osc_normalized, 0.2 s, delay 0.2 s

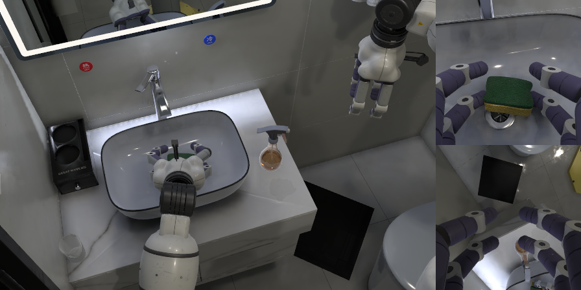R 831 -348 1011, 0 0 -100, -85 53 0, 37, tips 30 -31 234, 29 31 234, -29 31 234, -29 -31 234. L 984 182 791, 77 -20 -60, -25 -97 0, 70, tips 29 48 235, 29 -48 234, -29 -48 235, -29 48 234. Camera 144 326 2032, 55 -18 -81, -34 -94 -3

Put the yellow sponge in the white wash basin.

[0.000, 0.000, 0.000, 0.000, 0.000, 0.000, 0.64, 0.000, 0.000, 0.000, 0.000, 0.000, 0.000, 0.000, 0.000, 0.000, 0.000, 0.000, 0.000, 0.000, 0.003, -0.001, 0.000, 0.000, 0.000, 0.30, 0.000, 0.000, 0.000, 0.000, 0.000, 0.000, 0.000, 0.000, 0.000, 0.000, 0.000, 0.000]
